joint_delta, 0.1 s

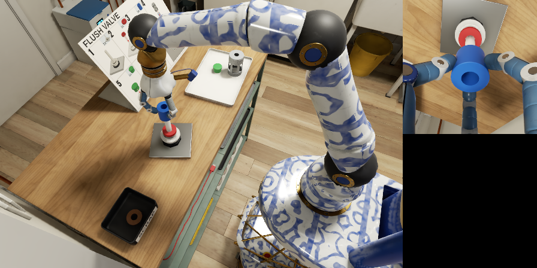R joints 7 27 17 78 -8 75 -86, 563 34 181, 0 0 -100, -9 100 0, 36, tips 0 -26 146, 23 13 146, -22 12 146. Torso joints 484. Base. Camera 248 400 761, 26 -48 -84, -90 -44 -3

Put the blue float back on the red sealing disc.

R500509498535497457504485t500511496i486491494m515491493 B500500500
